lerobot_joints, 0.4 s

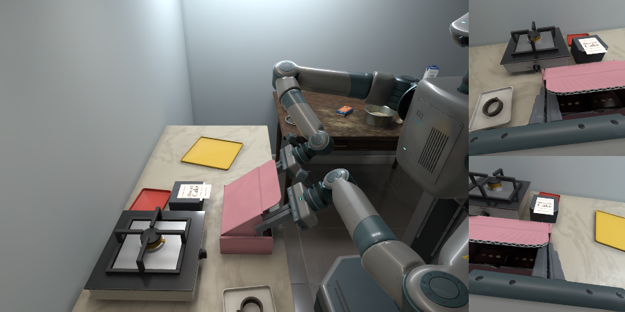R joints 97 24 -115 130 -147 94 122, 623 -100 111, 79 -9 -61, -13 -99 -2, 2. L joints 81 38 -96 130 -156 85 93, 647 121 114, 79 -8 -61, -8 -100 2, 2. Torso joints 707. Base. Camera 754 683 740, -5 -83 -55, -100 7 -1
{"right_j1.pos": 96.8, "right_j2.pos": 24.0, "right_j3.pos": -115.1, "right_j4.pos": 130.0, "right_j5.pos": -147.3, "right_j6.pos": 93.8, "right_j7.pos": 122.0, "right_grip.pos": 2, "left_j1.pos": 81.2, "left_j2.pos": 38.1, "left_j3.pos": -95.9, "left_j4.pos": 130.0, "left_j5.pos": -155.7, "left_j6.pos": 85.0, "left_j7.pos": 93.1, "left_grip.pos": 2, "t1.pos": 707.2, "forward.pos": 0.0, "left.pos": 0.0, "turn_left.pos": 0.0}

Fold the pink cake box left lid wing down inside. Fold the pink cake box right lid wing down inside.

{"right_j1.pos": 95.6, "right_j2.pos": 23.4, "right_j3.pos": -116.6, "right_j4.pos": 130.7, "right_j5.pos": -151.2, "right_j6.pos": 96.2, "right_j7.pos": 123.5, "right_grip.pos": 2, "left_j1.pos": 79.6, "left_j2.pos": 38.2, "left_j3.pos": -97.1, "left_j4.pos": 130.9, "left_j5.pos": -160.6, "left_j6.pos": 85.6, "left_j7.pos": 93.9, "left_grip.pos": 2, "t1.pos": 707.2, "forward.pos": 0.0, "left.pos": 0.0, "turn_left.pos": 0.0}
